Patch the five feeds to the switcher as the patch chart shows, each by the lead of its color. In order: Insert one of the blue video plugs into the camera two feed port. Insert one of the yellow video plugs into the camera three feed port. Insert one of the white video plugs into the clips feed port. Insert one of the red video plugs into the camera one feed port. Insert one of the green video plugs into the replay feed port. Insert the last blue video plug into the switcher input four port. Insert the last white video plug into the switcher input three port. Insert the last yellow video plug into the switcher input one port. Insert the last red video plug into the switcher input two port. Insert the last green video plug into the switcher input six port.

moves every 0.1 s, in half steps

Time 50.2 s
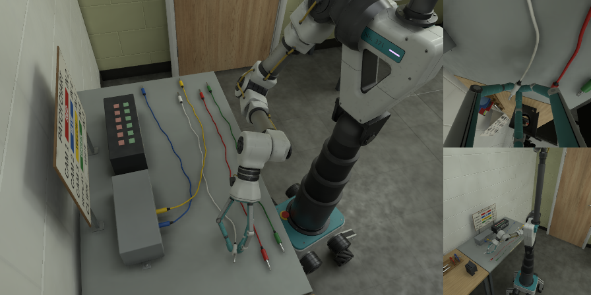C551 R514716339486575435598500479006t500487698i504507696m496507696e531687473

R434452583519562494500
R422460593519564494500
R416472598519562492500
R414478600518560490500
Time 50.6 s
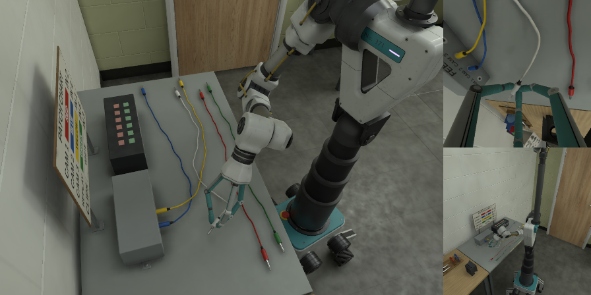C551 R500710356469582452584499445006t500487698i504507696m496507696e534689472

R411486600516560489500
R409494599516558489500e497498503
R406502599514560488500
R406510596512560487500
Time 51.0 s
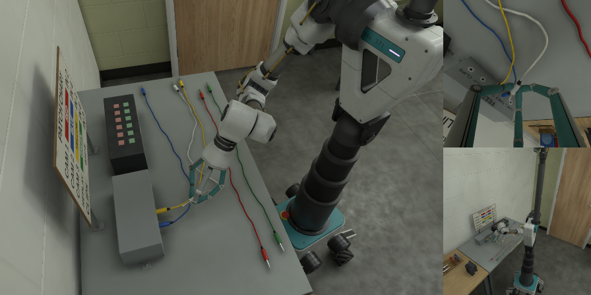C551 R483710374462588471560499420006t500487698i504507696m496507696e533688473

R404520590511562485500m524477484
R406528581510562484500
R421532562508554485500
R440534541505544488500
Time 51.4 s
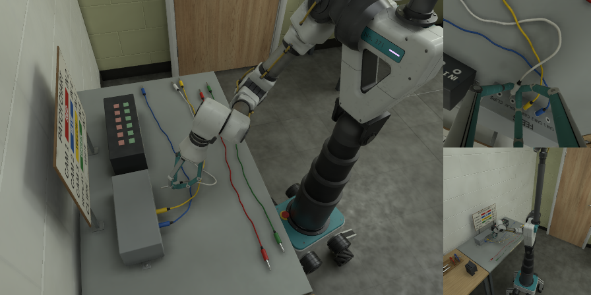C551 R468716389464593489529499404006t500486698i504507696m496507696e531688471

R463530521503526492500
R477522510i476478485
R490514503
R497506500
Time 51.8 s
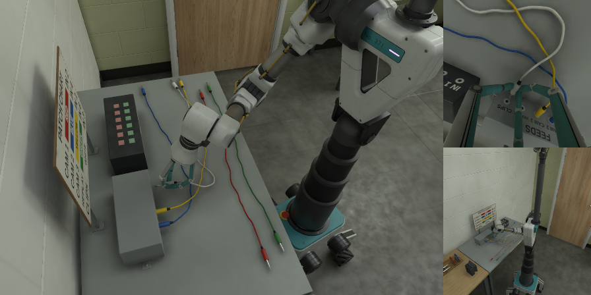C551 R464720391466594492521500402006t500486699i504506696m496507696e531687469

hold
hold
Rt500531487m523476485
hold
hold
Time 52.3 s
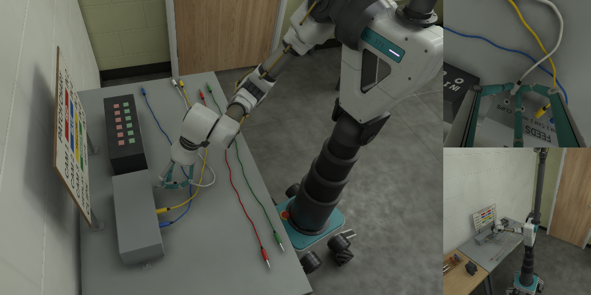C551 R464720391466594492521500402006t500486699i504506696m496506696e531687469

R500496500
R497494500502498499500
R492494499
R490496498
R489498496
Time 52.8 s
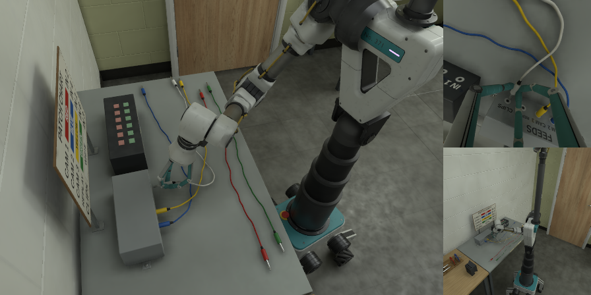C551 R462720391467594493522500402006t500486699i504506696m496506696e529687468

R488496495i477477485
R488496495
R488496495
R489498496498500501500
